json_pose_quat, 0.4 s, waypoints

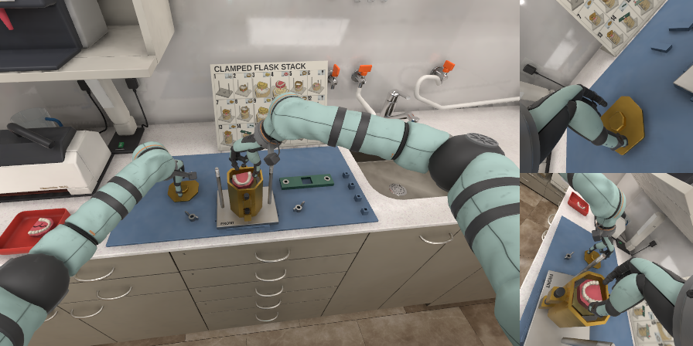R 542 -76 163, 1 1 -100, 63 78 2, 25, tips 13 12 105, 13 63 106, 5 37 62. L 643 106 43, 0 0 -100, -100 9 0, 42, tips 13 -2 105, 13 -77 106, 5 -36 62. Camera 98 -18 582, 70 -15 -69, -20 -98 1
{"right": {"position": [0.542, -0.076, 0.163], "rotation": [0.004, 0.333, 0.943, 0.008], "gripper": 0.025, "thumb": [0.013, 0.012, 0.105], "index": [0.013, 0.063, 0.106], "middle": [0.005, 0.037, 0.062]}, "left": {"position": [0.643, 0.106, 0.043], "rotation": [0.001, -0.675, 0.738, -0.001], "gripper": 0.042, "thumb": [0.013, -0.002, 0.105], "index": [0.013, -0.077, 0.106], "middle": [0.005, -0.036, 0.062]}}

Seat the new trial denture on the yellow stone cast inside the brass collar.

{"right": {"rotation": [0.004, 0.333, 0.943, 0.007], "gripper": 0.014, "thumb": [0.013, 0.019, 0.105], "index": [0.013, 0.053, 0.106]}, "left": {"thumb": [0.013, -0.001, 0.105]}}
